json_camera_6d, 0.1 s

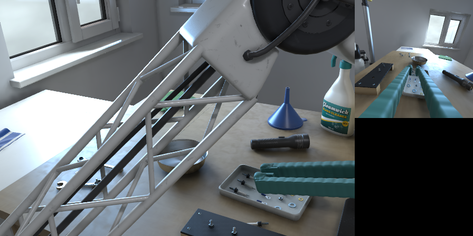R 208 137 849, -79 9 61, 53 -39 75, 16. Camera 569, -6 -90 -43
{"arm": {"position": [0.208, 0.137, 0.849], "rotation": [-0.302, -0.917, -0.259, 0.533, -0.388, 0.752], "gripper": 0.016}}

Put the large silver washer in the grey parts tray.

{"arm": {"position": [0.218, 0.146, 0.853], "rotation": [-0.297, -0.918, -0.263, 0.546, -0.389, 0.742], "gripper": 0.015}}
